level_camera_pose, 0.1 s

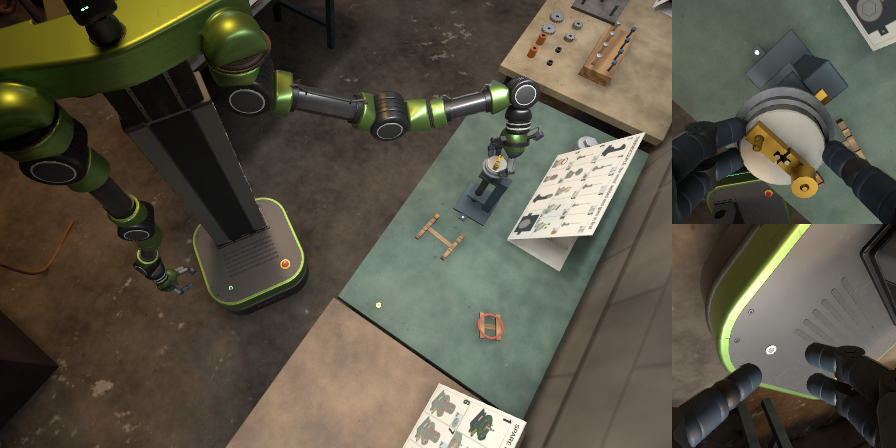R -644 1638 464, 47 84 26, 22 -40 89, 29, tips 0 -24 145, 12 23 147, -12 23 146. L 468 1039 650, -1 100 0, 13 1 -99, 51, tips 0 34 145, 12 -33 146, -12 -34 147. Base. Camera 2042, -2 92 40, 100 2 0
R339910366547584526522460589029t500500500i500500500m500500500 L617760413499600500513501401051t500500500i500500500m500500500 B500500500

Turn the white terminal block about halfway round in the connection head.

L617760412499600500513500401056t500503500i500497500m500497500
